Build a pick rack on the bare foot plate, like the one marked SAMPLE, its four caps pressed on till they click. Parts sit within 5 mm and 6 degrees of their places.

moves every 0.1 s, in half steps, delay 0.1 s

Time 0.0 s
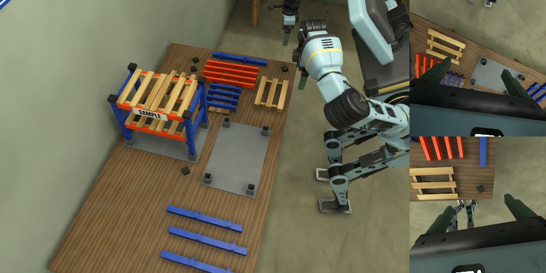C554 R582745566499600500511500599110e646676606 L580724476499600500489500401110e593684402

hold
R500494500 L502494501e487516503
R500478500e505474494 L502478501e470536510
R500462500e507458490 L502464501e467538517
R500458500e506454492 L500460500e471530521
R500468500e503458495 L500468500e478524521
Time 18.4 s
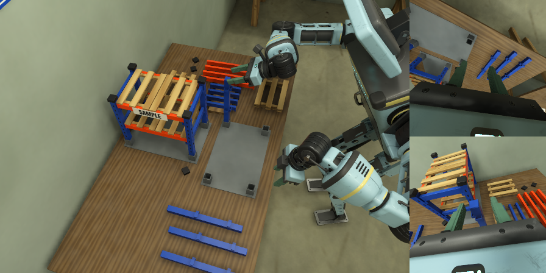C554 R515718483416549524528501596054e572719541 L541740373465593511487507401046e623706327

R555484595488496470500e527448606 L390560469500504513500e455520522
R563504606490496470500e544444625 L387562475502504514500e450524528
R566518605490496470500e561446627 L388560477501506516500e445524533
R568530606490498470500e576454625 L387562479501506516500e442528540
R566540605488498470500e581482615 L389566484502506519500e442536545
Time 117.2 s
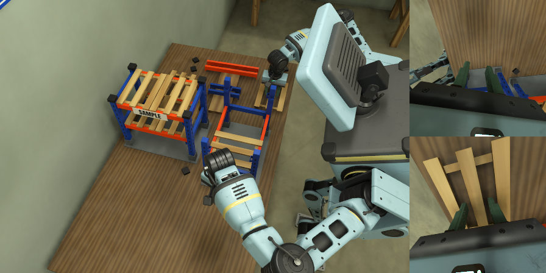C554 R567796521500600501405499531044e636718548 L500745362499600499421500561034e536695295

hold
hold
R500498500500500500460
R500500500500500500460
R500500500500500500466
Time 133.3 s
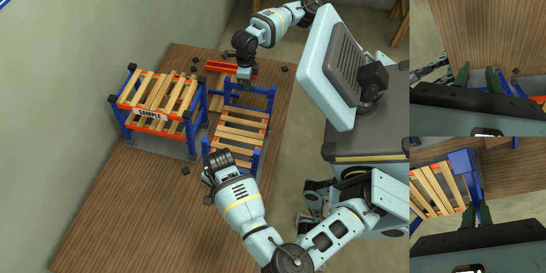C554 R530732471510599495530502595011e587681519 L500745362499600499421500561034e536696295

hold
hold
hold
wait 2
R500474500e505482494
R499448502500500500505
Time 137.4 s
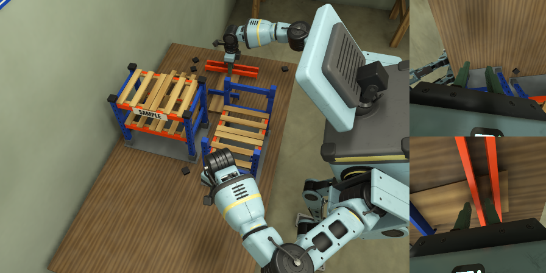C554 R519792560500600500527501596030e588720531 L500745362499600499421500561034e536696295

R500508500
hold
R500500500500500500470
hold
hold
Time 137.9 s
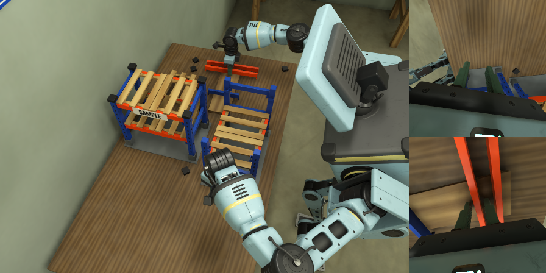C554 R519793560500600500527500596013e588721531 L500745362499600499421500561034e536696295

hold
hold
hold
R500482500
R500464500e505474503
R500450500
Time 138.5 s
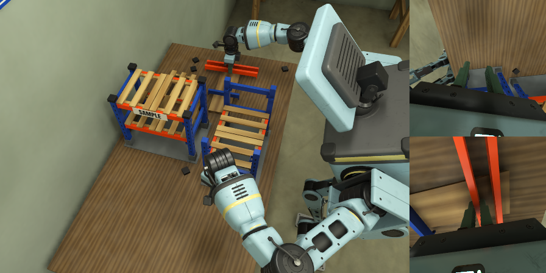C554 R519789560500600500527500596011e589718531 L500745362499600499421500561034e536696295

R500446500
R500456500
R500468500
R500484500
R500494500
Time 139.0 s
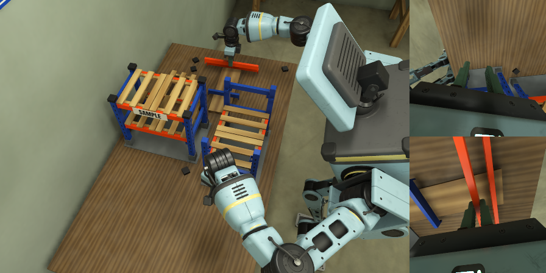C554 R519779560500600500527500596011e590713532 L500745362499600499421500561034e536696295

hold
hold
R499472497
R497440492500502500500
R494410477500508500500
R489394459500512500500e504442496 Le499500502
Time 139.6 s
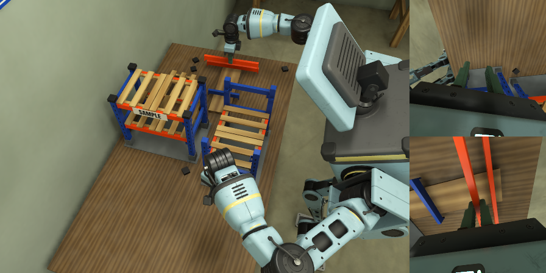C554 R519770559500600500528501596011e591708533 L500745362499600499421500561034e536696295

R487390442500516500500e503438490
R484396429500520500500e498444486
R481404419500524500500e492450480
R481408410499526502500e491450478
R482414403499528502500e488452474
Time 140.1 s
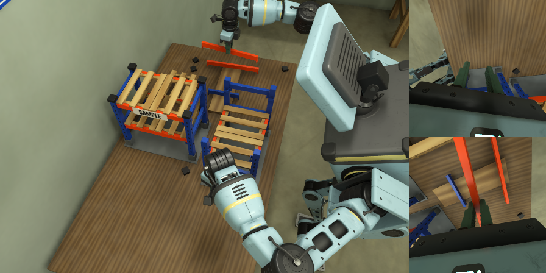C554 R515744543499600500544500590011e591695530 L500744362499600499421500561034e536696295

R482420402499532502500e484456470
R484426398497534501500e482456464
R487432393498536499500e480458459
R491436388500540500500e483458458
R494442387499544502500e484458456
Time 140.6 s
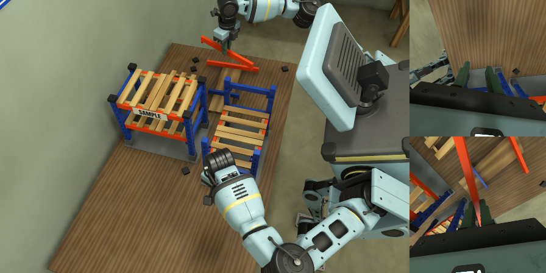C554 R511721511498600500572502569011e586680518 L500745362499600499421500561034e536695295

R495450381497548501500e482460451
R496464379497552501500e477466448
R491478375499554502500e476468441
R487490375498556499500
R480500376498558499500
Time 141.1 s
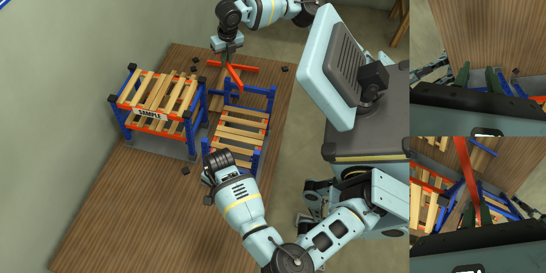C554 R509711478497600500596503528011e580671502 L500745362499600499421500561034e536696295

R472510378497558501500
R468516385497554501500e462498411
R468518394500550500500
R475514420500538500500
R483512449499524502500
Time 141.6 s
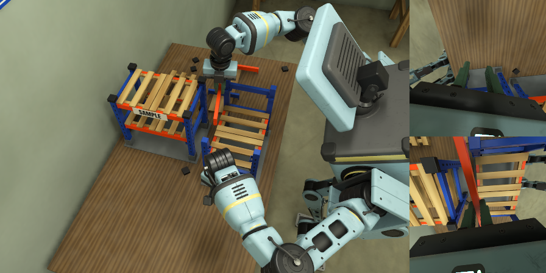C554 R501714446498600500597502477011e569672479 L500745362499600499421500561034e536696295

R492506480499512502500
R497502496
hold
hold
R502502501499500497500
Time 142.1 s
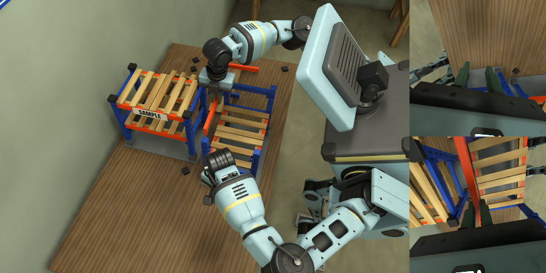C554 R499715442497600500595503470011e568673476 L500745362499600499421500561034e536696295

R502508501
R502512501
R502516501
R500524500
R500530500
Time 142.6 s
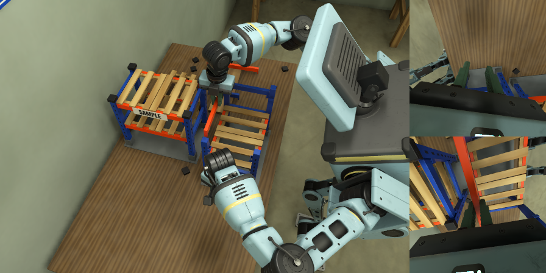C554 R500719442498600500595502469011e568674478 L500745362499600499421500561034e536696295

R500534500e498506508
R500536500e498506508
R500532500e496506507
R500526500
R500522500
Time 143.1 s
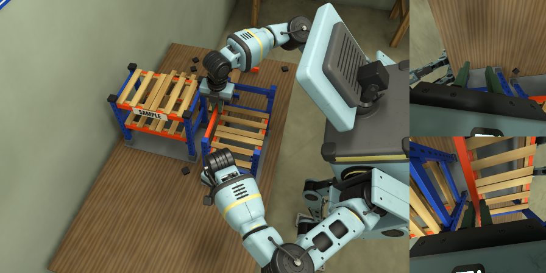C554 R500728442498600500595502469011e567676480 L500745362499600499421500561034e536695295

R500520500
R500514500
R500508500
R500504500
hold
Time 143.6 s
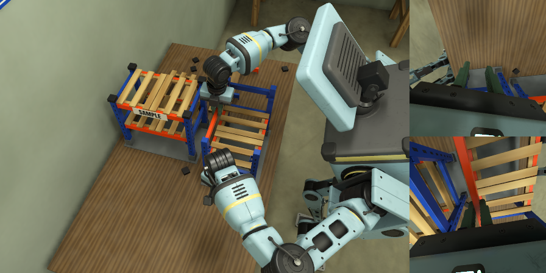C554 R499732442498600500595502469011e566678481 L500745362499600499421500561034e536695295

hold
R500500500498498499514
hold
R500500500500500500500
hold
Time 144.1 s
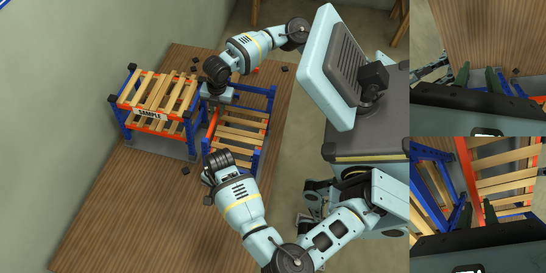C554 R499732442498600499595501470025e566678481 L500745362499600499421500561034e536695295

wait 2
R500474500
R502450501500498500505
R503442508500488500500
R502446523500474500500
R505452556502464501500e517482524
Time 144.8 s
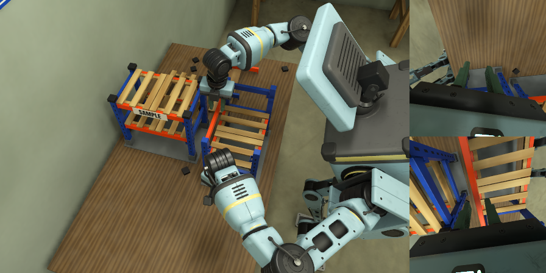C554 R500724443498600499597501474030e567676480 L500745362499600499421500561034e536695295

R510462588502460501500e524484550
R514476610502462501500e528492570
R516492620502464501500e530500578
R517506623503466499500e533508577
R518516621503466499500e532516574
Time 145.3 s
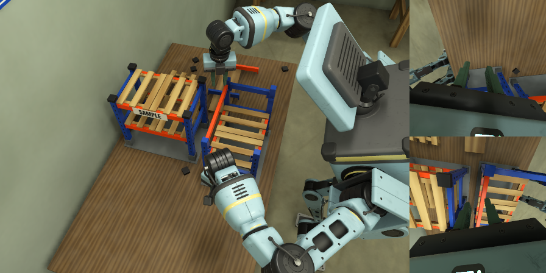C554 R503715470497600500599503512030e576673499 L500745362499600499421500561034e536695295

R519528617503462499500e533522573
R520538615503458499500e535526569
R521550609503454499500e534532566
R522562603503450499500e533540564
R522570598501448498500e534542557
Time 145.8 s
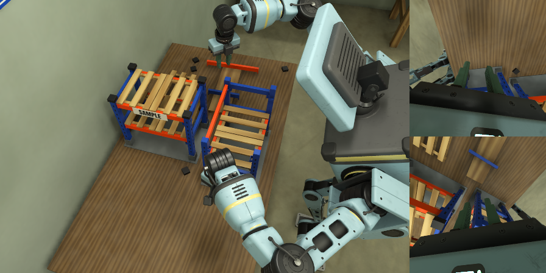C554 R509726502497600502587501550030e585682519 L500744362499600499421500561034e536696295

R524574595501448498500e530542551
R523576592501450498500e528544546
R521578591501454498500e523546539
R520574593501462498500e524544532
R520572598500468500500e520542528
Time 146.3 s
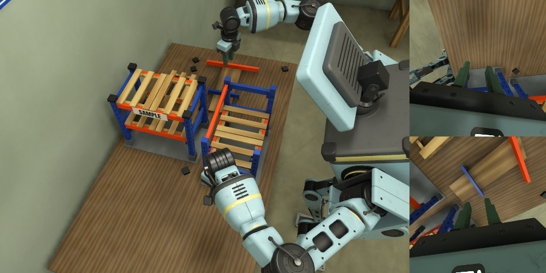C554 R515747528498600501555500583030e593694530 L500745362499600499421500561034e536696295

R518568601498472499500e512542520
R518568601499474497500e501542512
R515570599501478498500
R514572597500482500500
R515574586500486500500
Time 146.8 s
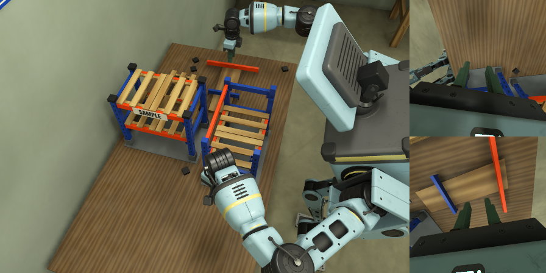C554 R520766556500600500533500594030e593707533 L500745362499600499421500561034e536696295

R511572571500490500500
R504560545
R499544520
R499522506
hold
